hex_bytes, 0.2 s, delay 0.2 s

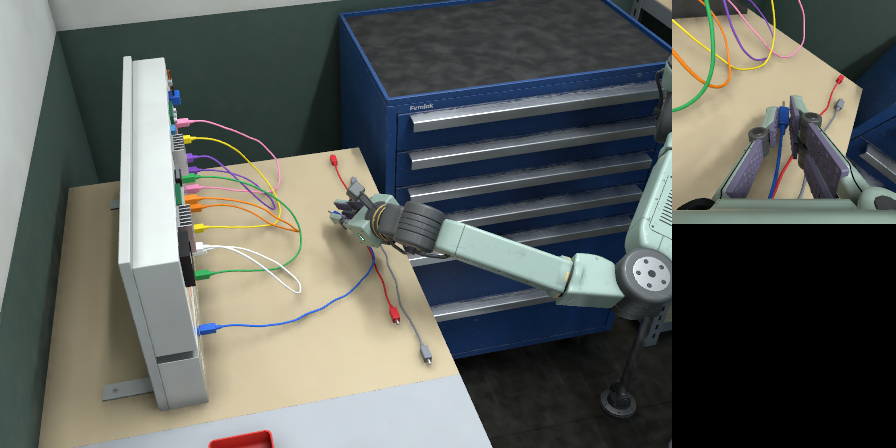R -13 865 1119, -51 44 73, 66 -34 67, 12. Base. Camera 914, -2 62 78, 100 3 0

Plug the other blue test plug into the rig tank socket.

9736E87629778AB747FFE800800800
